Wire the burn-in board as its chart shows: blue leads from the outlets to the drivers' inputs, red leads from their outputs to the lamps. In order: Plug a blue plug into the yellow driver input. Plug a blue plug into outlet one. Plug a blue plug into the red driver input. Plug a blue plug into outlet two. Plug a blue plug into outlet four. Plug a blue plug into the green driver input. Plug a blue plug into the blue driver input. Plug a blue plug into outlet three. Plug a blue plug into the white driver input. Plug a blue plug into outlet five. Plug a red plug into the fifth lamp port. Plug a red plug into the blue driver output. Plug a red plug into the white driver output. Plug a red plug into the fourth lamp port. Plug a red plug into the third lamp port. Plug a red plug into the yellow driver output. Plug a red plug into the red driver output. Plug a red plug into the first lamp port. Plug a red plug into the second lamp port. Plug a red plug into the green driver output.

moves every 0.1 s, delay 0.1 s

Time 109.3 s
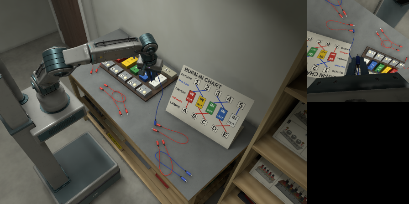C549 R494711473506598520404500529011e407650432

R500529556506502498500
R501529556507503498500
R501529556507503498500
R500530555506503497500e519508512
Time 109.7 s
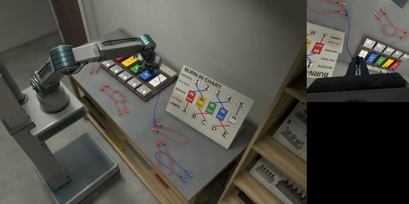C549 R494723497509596528406500533011e412651437

R500530555506503497500
R501529555507503497500
R501529556507503497500
R501530556506503497500
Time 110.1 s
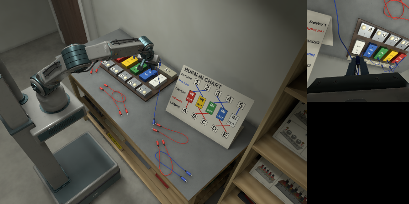C549 R493736521514592536407500537011e421655444

R501530556506502497500
R501530555506502497500
R500529555506503497500
R500530554506503497500
